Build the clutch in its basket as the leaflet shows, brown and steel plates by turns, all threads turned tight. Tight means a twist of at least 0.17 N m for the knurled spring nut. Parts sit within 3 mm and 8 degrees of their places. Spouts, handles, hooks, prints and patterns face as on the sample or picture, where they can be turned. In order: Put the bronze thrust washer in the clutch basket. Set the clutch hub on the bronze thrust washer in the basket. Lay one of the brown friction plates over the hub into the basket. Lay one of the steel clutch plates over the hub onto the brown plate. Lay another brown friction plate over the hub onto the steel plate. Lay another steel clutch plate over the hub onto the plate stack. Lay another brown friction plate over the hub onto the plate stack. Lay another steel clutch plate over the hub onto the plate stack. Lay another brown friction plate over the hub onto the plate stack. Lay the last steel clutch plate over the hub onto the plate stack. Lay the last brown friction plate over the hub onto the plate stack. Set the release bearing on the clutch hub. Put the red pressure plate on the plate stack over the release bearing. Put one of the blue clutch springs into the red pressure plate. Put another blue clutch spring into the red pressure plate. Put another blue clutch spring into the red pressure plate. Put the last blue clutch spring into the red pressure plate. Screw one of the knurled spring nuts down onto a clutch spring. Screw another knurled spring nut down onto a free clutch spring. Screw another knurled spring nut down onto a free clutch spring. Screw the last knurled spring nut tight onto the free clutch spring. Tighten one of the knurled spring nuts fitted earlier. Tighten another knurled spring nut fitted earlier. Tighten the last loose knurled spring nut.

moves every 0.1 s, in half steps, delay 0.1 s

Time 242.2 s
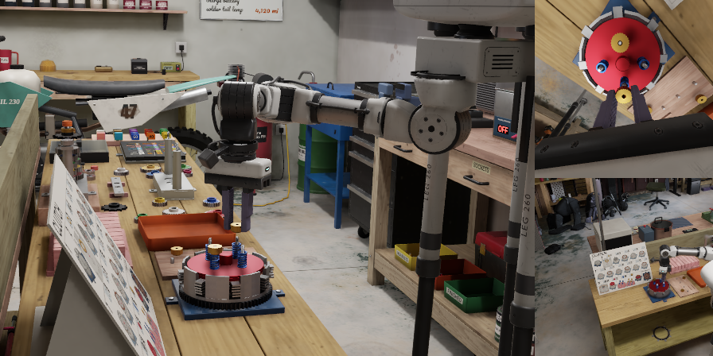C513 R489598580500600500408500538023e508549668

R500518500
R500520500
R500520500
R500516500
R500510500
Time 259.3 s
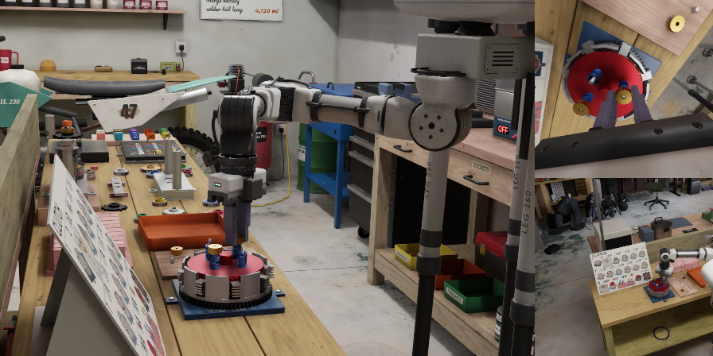C513 R489604580500600500569500573023e508549669

R500500500500618500500
R500500500502618500500e499488496
R500500500500620498500e502486498
R500500500500620500500
R500500500500620500500
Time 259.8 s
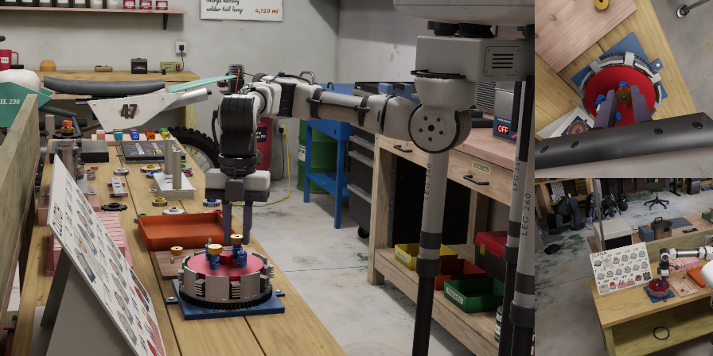C513 R489604580500600500598500478023e508546669

R500500500500618498500e499488496
R500500500500618500500
R500500500500618500500e502482498
R500500500500620500500
R498500500500620498500e501484496
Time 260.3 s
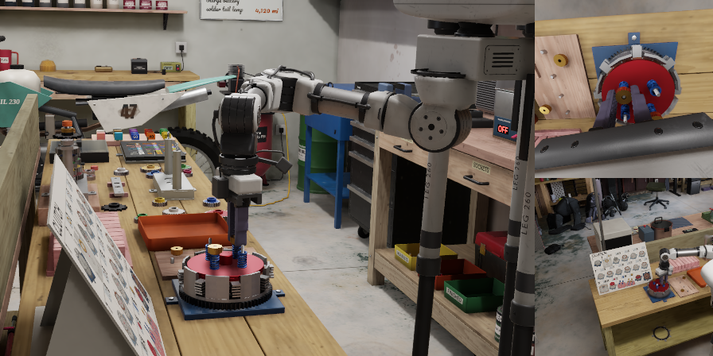C513 R489604580500600500531500405023e508542669

R498500500500620498500
R500500500500618500500e504476499
R500500500500618500500
R500500500500618500500
R500500500500620500500e504480497
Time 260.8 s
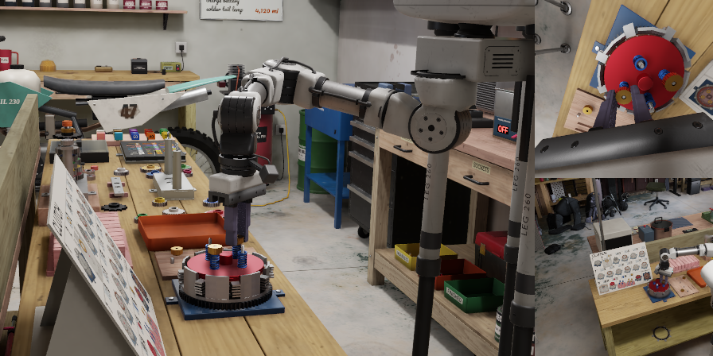C513 R489604580501600500434501425023e509538668

R500500500500612500510
R500500500500574500509
hold
hold
hold
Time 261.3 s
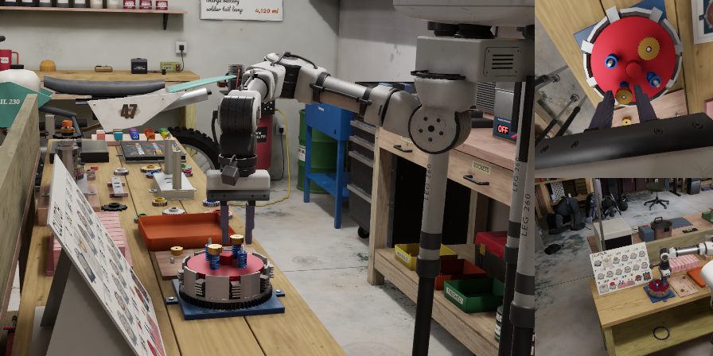C513 R489604580500600500400500490033e510535668

hold
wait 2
R500500500500462500500e500500498
R500500500500426500500
R500500500500406500500
R500500500500404500500e496518501
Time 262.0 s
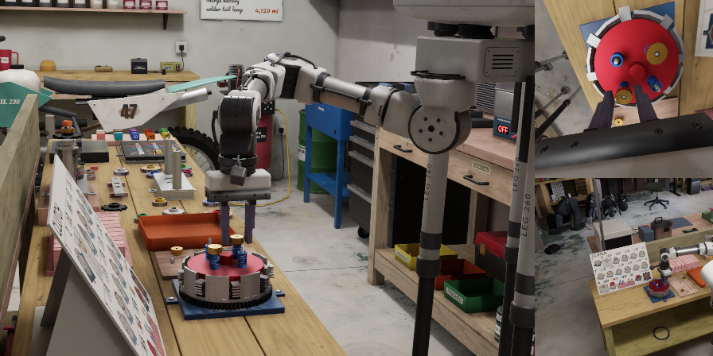C513 R489604580500600500406501466032e510535668

R500500500500402500500
R500500500500408500500
R500500500500440500500e498510498
R498500500500476500500
R500500500
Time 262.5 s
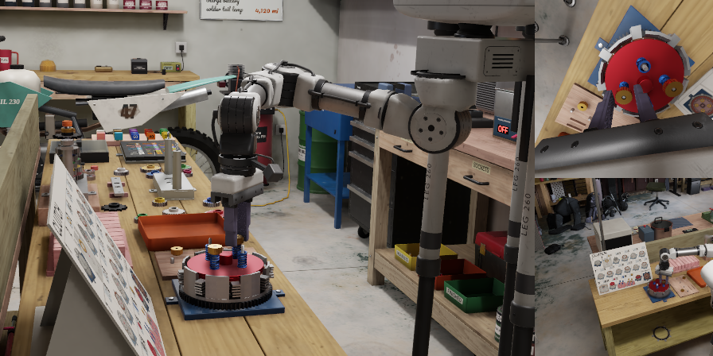C513 R489604580501600500455501411032e509540668

R500500500500500500468
R500500500
hold
hold
hold
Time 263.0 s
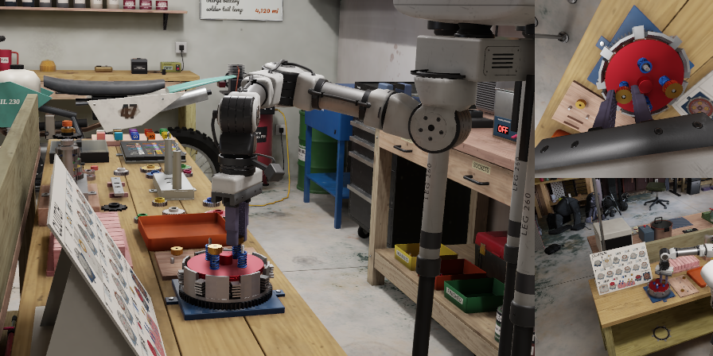C513 R489604580500600500457501410023e509540668

hold
R500500500500538500500
R500500500500578500500e501488496
R500500500500598500500
R500500500500598500500e504478497
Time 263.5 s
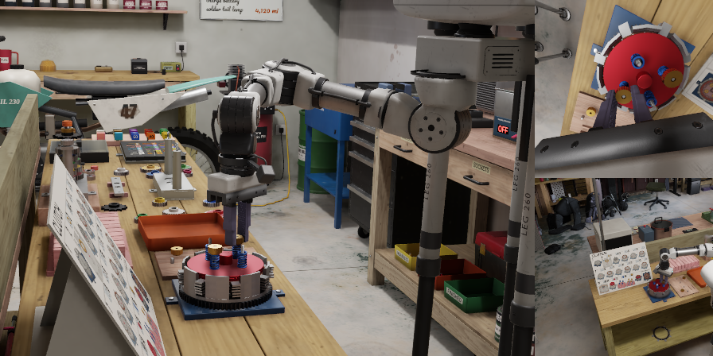C513 R489604580500600500429501430023e509539668

R500500498500598500500
R500500498500592500510
R500500498500560500508
R500500500500526500500
hold
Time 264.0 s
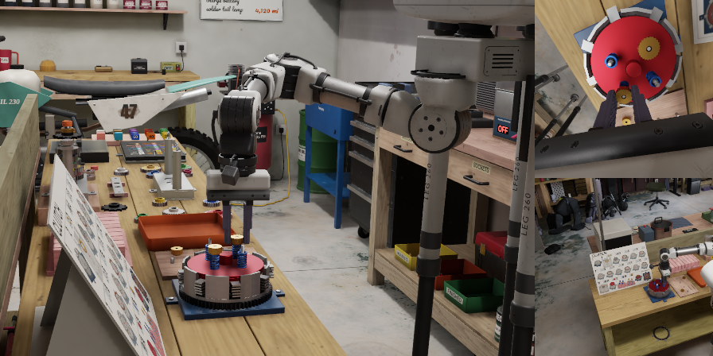C513 R489604580501600500400501491023e510535668

hold
hold
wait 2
R500500500500454500500e500502498
R500500500500408500500
R500500500500382500500e496520499
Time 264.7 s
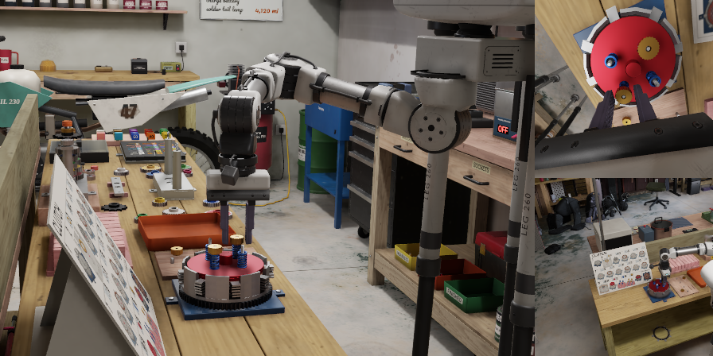C513 R489604580500600500402501482031e510535668

R500500500500382500500
R500500500500382500500e498514502
R500500500500382500500
R500500500500382500500e498512502
R500500500500382500500
